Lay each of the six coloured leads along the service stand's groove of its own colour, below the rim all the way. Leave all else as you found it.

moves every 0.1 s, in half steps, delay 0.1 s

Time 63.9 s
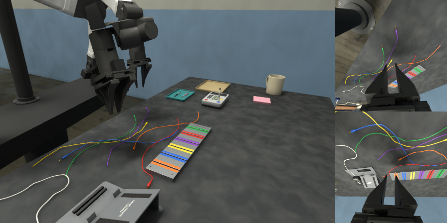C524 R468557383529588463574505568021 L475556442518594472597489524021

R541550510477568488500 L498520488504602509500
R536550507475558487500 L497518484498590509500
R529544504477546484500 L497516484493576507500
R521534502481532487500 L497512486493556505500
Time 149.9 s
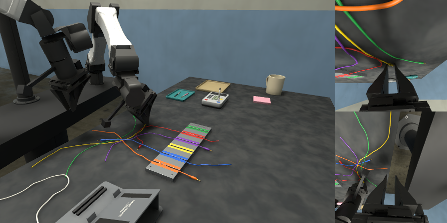C524 R429561398515595529408502540021 L481584421551575542430508571017

hold
L496528501502500502497
hold
L498528502502500502497
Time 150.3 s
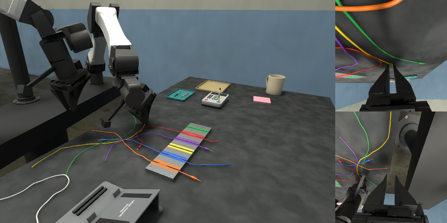C524 R429561398515595529408502540021 L480584420551575542430508571011

hold
L499528504502500502497
hold
hold
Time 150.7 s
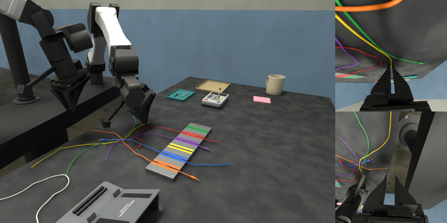C524 R429561398515595529408502540021 L481584421551575542430508571005

L496528503
hold
L498528502502498502508
hold
L498528502
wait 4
R497498505 L500512502500500502500
R502498508 L503498506498498500500
R509496513502498500500 L504490511
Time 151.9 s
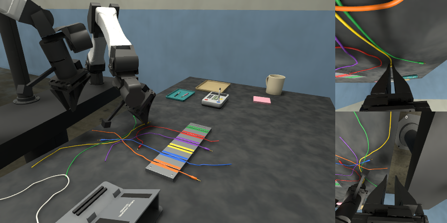C524 R429561398515595529408502540021 L481584421551575542430508571005

R520496517504498499500 L511484524498496500500
R531496524506498499500 L520478541
R545498530506500499500 L527474554496494499500
R558496536508500498500 L532472571495492497500
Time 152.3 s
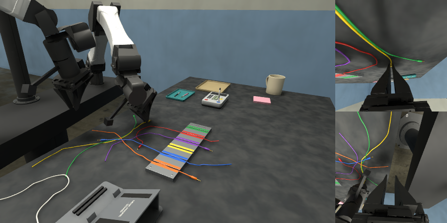C524 R431561400515594530408502539021 L482583424550575544429506570005

R569498542507500497500 L535474583497492496500
R580500545507500497500 L534478593500492498500
R587506550507500497500 L533480595502492498500
R594514553509500496500 L533478597502492498500
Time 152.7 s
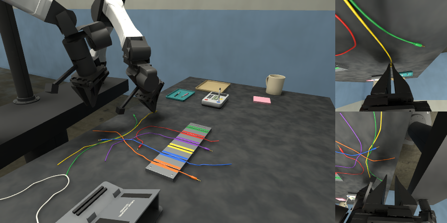C524 R444561407516593534408502540021 L489579441548575545425508566005

R598524554509500496500 L533476597502494498500
R600534552507500497500 L531484594502494498500
R597540550507500495500 L528494590502494498500
R586540542507500495500 L524504579502494498500
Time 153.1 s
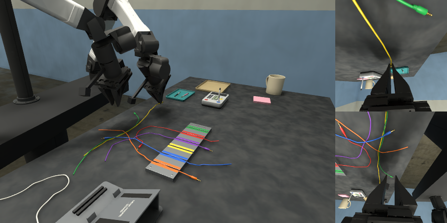C524 R461564417519591538408502540021 L495576459546575548422508562005

R570536533 L521508565502496498500
R551528523504498499500 L515508546502496498500
R536522515504498499500 L510504529
hold
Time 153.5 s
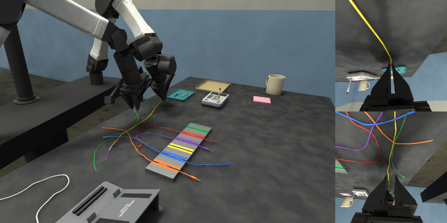C524 R475570424521589541409503540021 L499578472544574551420507560005

L503496507
R506506501
hold
R507506503
R508512511502504500500
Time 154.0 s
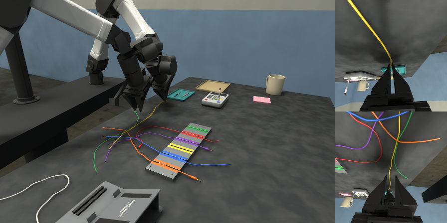C524 R477571425521588541409503540021 L499579474544574551420507559005

R510520518502510500500
R511536524502518500500
R508548531502518500500
R505554527502514500500
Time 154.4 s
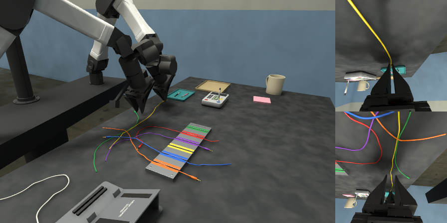C524 R478574427524588541411503546021 L499579474544574551420507559005

R499554516500510502500
R495550505
R494540499
R494532499
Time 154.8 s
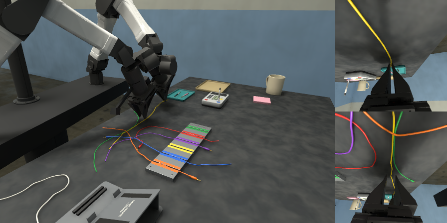C524 R479581431528587541415503552021 L499579474544574551420507559005

R494528499
R496526499
R495526497
R496524499
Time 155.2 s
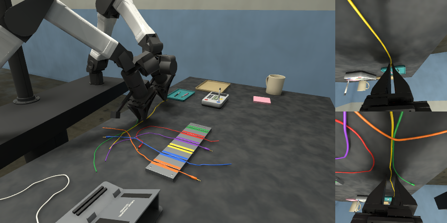C524 R479584431527587541415502552021 L499579474544574551420507559005

R496526499
R496528499
R496530499498500500497
R496532499
hold
R494532499498500502497
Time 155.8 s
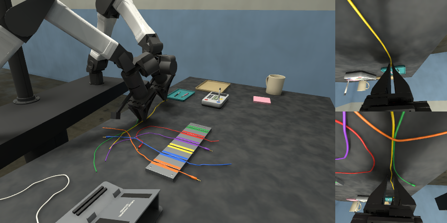C524 R479584431528587541415503553018 L499579474544574551420507559005

hold
R491532498497500505497
hold
R491532498497500505497
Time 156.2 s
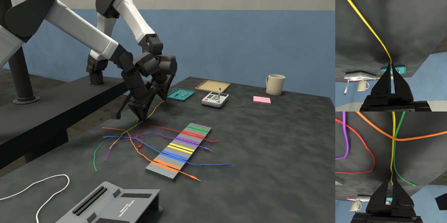C524 R480584431529587541415503553012 L499579474544574551420507559005

hold
R491532498497500505497
hold
hold
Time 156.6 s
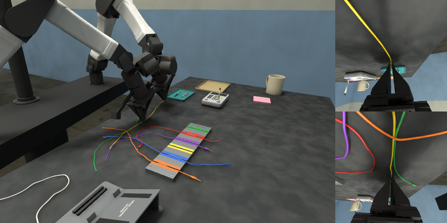C524 R480584431529587541415503553001 L499579474544574551420507559005

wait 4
R500508500500502502500 L504490501500504498500
R508484498502504502500 L510486498499510496500
R510470498505510503500 L520478490497518493500
R513460491507516505500 L533472479494528489500
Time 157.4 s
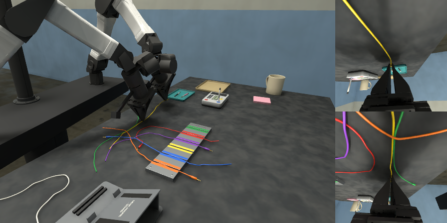C524 R480583431528587541416502554001 L500578473547573549422508563005

R512462477507526507500 L551468459491540485500
R510466466507536507500 L566468442489550486500
R513466463509544504500 L577478424489554486500
R515470462511548502500 L578488411492552489500
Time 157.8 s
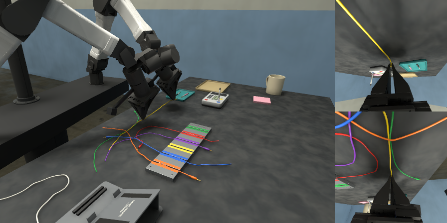C524 R481581427530587539425496566001 L509573466562572532440516579005

R511478461509550502500 L578492397492550489500
R506488460509550502500 L570492390490548492500
R504492458507548503500 L555496385491546494500
R502494457507548503500 L546502379493542493500
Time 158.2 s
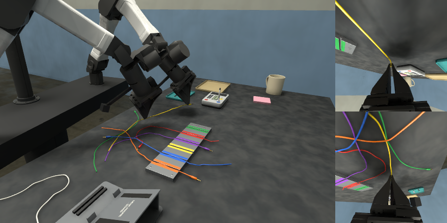C524 R483577420541585533453489588001 L523571445573568501475525594005

R501492455506548501500 L535504377493540495500
R502490457506548499500 L527502379493538497500
R502488459508548498500 L521500378494538499500
R502490459508548498500 L515502377494536499500
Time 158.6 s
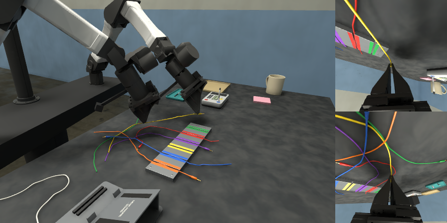C524 R484578413548585522483485597001 L530571422572565478501530595005

R498494458506546499500 L506508376494534499500
R494496460506546499500 L501514378494534499500
R489502463506544501500 L494516377494532499500
R483506465507542503500 L494514375493530497500
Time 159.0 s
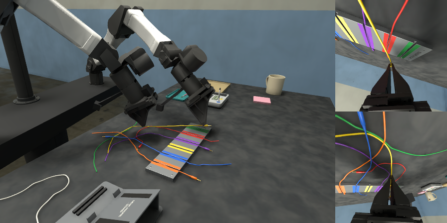C524 R483578406553584510513480597001 L531571398566563458523536590005

R477510468505540505500 L493508381493528495500
R474512470503536507500 L495506391493524493500
R473514479503528507500 L498504415493518493500
R473512487503518507500 L503506444495510495500
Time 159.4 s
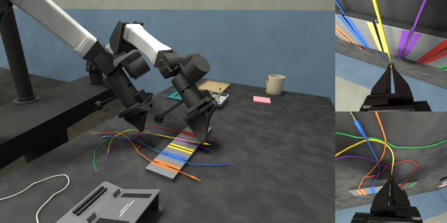C524 R483579400555584499536477591001 L528572377558560445539539584005

R473508495 L511504473497504494500
hold
hold
hold
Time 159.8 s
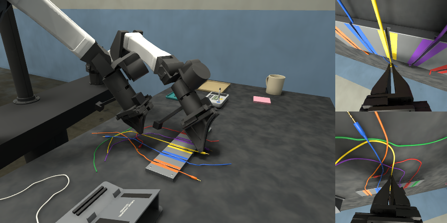C524 R482580398555584495544476587001 L526575370554560441543540581005

hold
R473514505502498510500 L522494498497496493500
R471524506500496512500 L521506502497496494500
R469528506501496514500 L525506503497496493500
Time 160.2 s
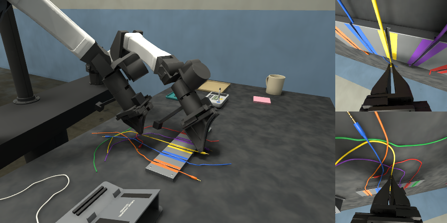C524 R482580397555584495544477587001 L525577371554561442543540581005

R467534507501494516500 L529500504494496491500
R465540507 L530504506
R465542507 L532504508
R464540505501494516500 L535496503494494489500
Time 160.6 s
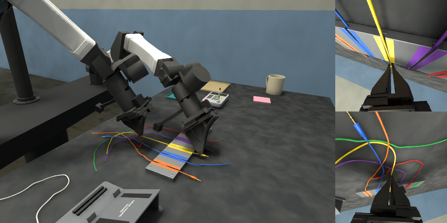C524 R482582397554584495544477587001 L526578371553561441543540581005

R467538507 L538492497491494487500
R467538507 L536496495
R465540507 L533500493
R465536507 L533494493494494489508
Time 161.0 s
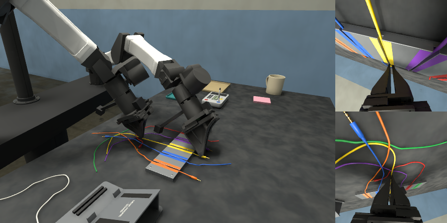C524 R483583397555584495544477587001 L526579371554560441544540580005

L532492496
R461532510501492518500
L528494499
hold
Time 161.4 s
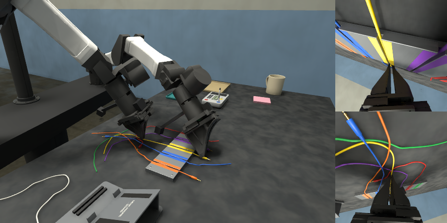C524 R483584397555583495544476587001 L527580370554559440544541580005

hold
hold
hold
R473518507500494512500 L520492500497496493500
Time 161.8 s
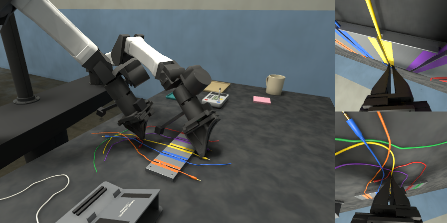C524 R483584397555583495544476587001 L527580370554559440544541580005

R485508505501498506500 L514488499497498496500
R485508505 L512490500
R485508507501496506512 L515492501497496496512
R489506506 L513496502497498496500
R493504503501498504500 L508498500
